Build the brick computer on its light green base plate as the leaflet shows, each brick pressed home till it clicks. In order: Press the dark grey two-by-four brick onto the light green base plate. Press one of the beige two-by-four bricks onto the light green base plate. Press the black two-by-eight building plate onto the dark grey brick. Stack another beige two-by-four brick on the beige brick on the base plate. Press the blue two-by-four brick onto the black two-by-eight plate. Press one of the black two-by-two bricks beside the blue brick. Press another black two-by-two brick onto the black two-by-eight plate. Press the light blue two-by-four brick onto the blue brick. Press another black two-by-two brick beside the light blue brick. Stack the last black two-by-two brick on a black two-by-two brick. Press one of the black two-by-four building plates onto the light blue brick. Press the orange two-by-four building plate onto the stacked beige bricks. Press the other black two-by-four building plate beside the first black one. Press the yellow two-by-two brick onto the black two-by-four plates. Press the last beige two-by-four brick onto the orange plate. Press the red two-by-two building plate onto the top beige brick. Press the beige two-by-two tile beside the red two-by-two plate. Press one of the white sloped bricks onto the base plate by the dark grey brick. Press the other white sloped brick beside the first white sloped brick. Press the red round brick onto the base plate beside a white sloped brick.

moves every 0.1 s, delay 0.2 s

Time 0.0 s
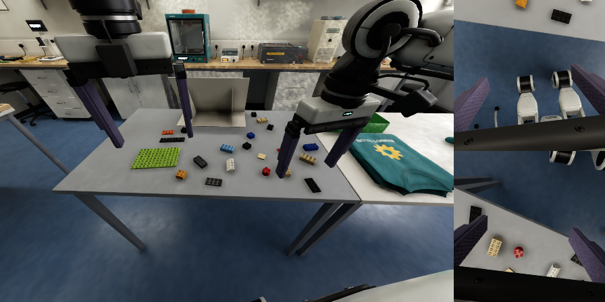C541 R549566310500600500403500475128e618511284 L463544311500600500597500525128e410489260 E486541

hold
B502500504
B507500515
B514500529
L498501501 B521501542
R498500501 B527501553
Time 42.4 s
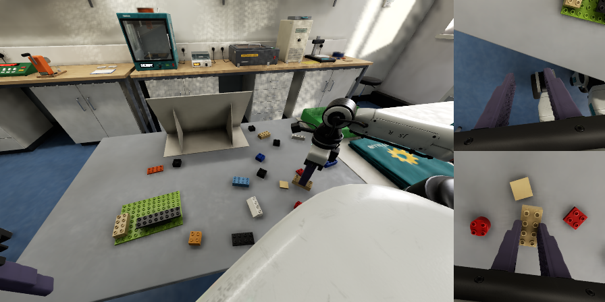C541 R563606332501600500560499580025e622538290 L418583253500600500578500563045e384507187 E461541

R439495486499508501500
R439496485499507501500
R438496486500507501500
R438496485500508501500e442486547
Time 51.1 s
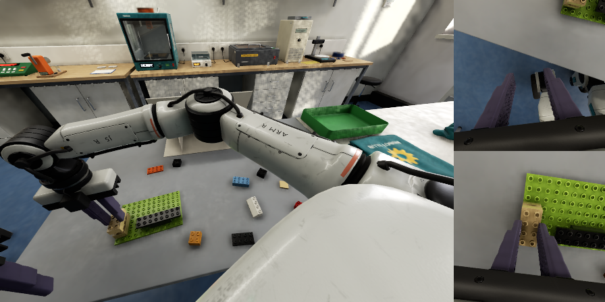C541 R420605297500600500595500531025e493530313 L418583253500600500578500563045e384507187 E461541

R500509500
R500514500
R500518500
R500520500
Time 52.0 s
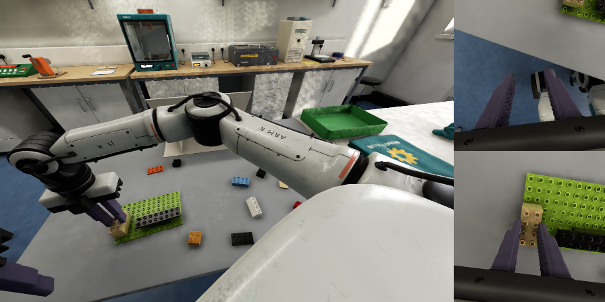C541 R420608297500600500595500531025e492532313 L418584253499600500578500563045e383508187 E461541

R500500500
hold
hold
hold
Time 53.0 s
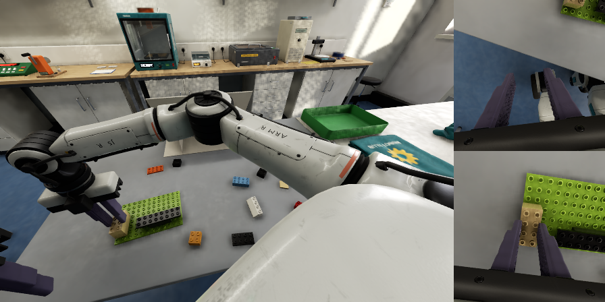C541 R420607297500600500595500531030e493532313 L418583253500600500578500563045e384507187 E461541

R501499500
R504493501500499500500
R509486503500497500500
R525484509500493500500
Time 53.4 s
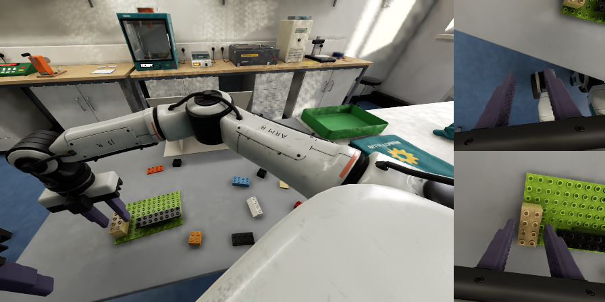C541 R420607297500600500595500531045e493532313 L418583253500600500578500563045e384507187 E461541

R542487515500490500500
R553493519500488500500
R557498520500486499500
R558501521500486499500e553495526
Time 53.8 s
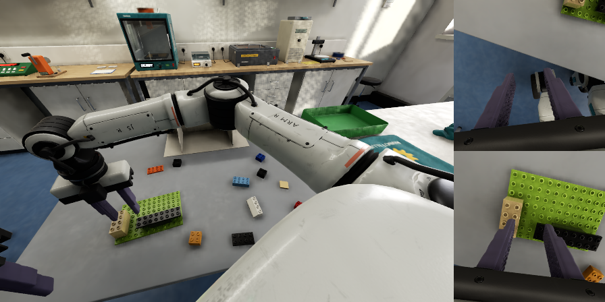C541 R434601302499600500591501542045e509527326 L418583253500600500578500563045e384507187 E461541

R558502521499486499500e554496521
R559502520499486498500
R559501520500486498500
R558501520500486499500
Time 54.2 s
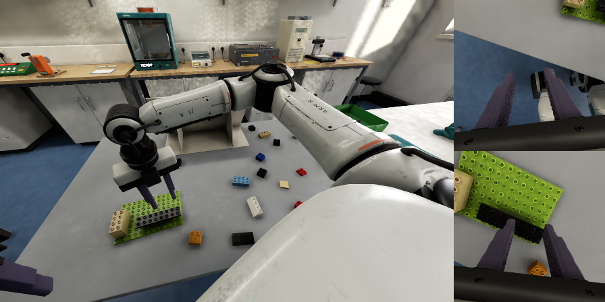C541 R459600311499600500580501560045e534525336 L418583253500600500578500563045e384507187 E461541

R558501521500486499500
R559502521500486499500
R559502520500486499500
R558501520500486499500
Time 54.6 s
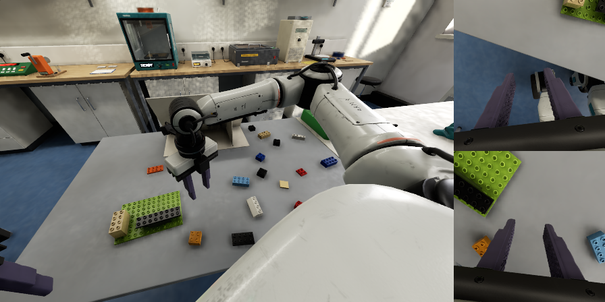C541 R485601320499600501565500576045e562527337 L418583253500600500578500563045e384507187 E461541

R557501521500486498500e557504480
R557501521500486498500
R558502520500486499500
R558502520500486499500
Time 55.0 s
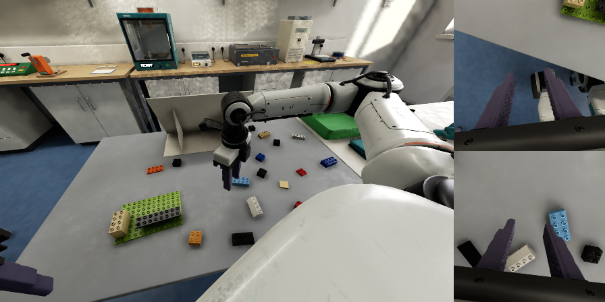C541 R507602328499600500549500587045e583530331 L418584253500600500578500563045e384507187 E461541

R557500520500486499500
R557500520500486499500e537512462
R557501520500486499500e531512462
R557501521500486499500e525511465
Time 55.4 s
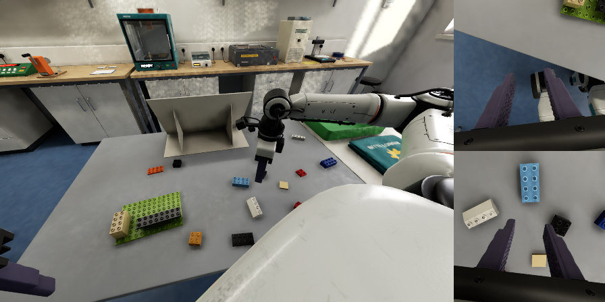C541 R533603337499600500529500596045e606534315 L418584253500600500578500563045e384508187 E461541

R557501521500486499500e520510468
R557501520500486499500e516507472
R557501520501486499500e512503476
R558501520501486499500e509503480
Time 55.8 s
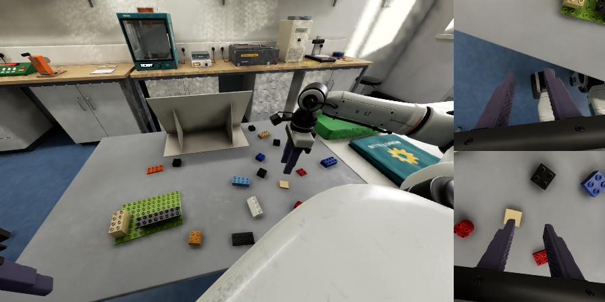C541 R562602347499600500506500600045e619539296 L418583253500600500578500563045e384507187 E461541

R557501521500486499500e506502486
R557501521500486499500e503503492
R556501521501486499500
R553504520501487499500
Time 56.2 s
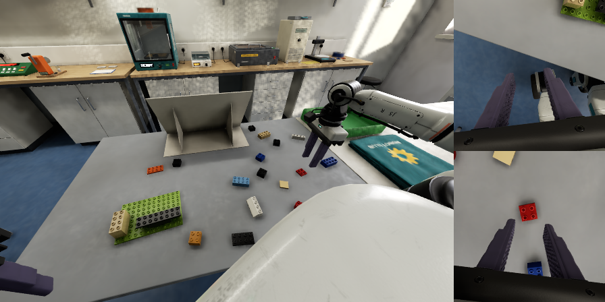C541 R587603356499600499484500599045e622540289 L418583253500600500578500563045e384507187 E461541

R548509518501488499500
R536517514501491499500
R523523510501494498500e498501505
R511520506e498504505
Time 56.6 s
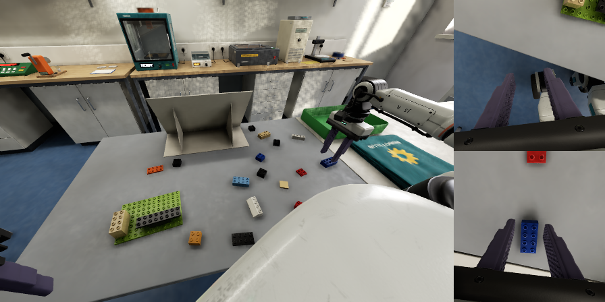C541 R610606364498600500466500594045e622539290 L418583253500600500578500563045e384507187 E461541

R502513502500499499500
R499506501
hold
hold
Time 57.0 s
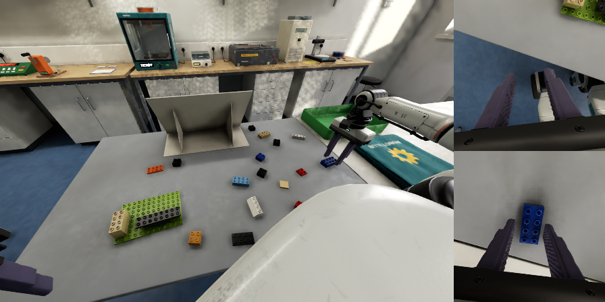C541 R614613366500600500462500593045e622540291 L418583253500600500578500563045e384507187 E461541

R499500501501499500460
R498501501500499500460
R498501501500500500460
hold
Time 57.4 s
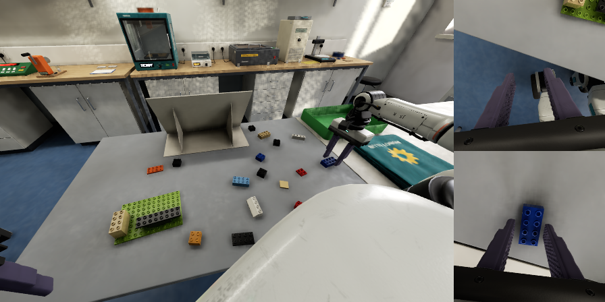C541 R614613366500600500462500592045e622540291 L418583253500600500578500563045e384507187 E461541

hold
R500500500500500500474
R500500500
R500499500
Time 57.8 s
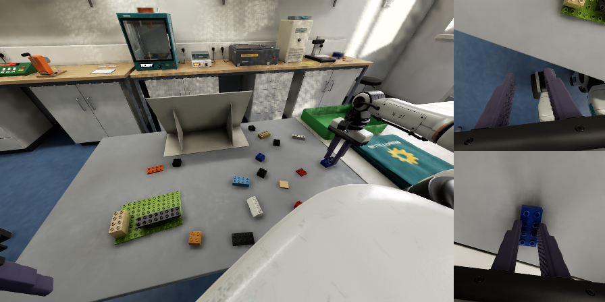C541 R614613366500600500462500592025e622540291 L418583253500600500578500563045e384507187 E461541

R497492499
R490485496
R473483489
R457485483
R448490480499501500500e501502497
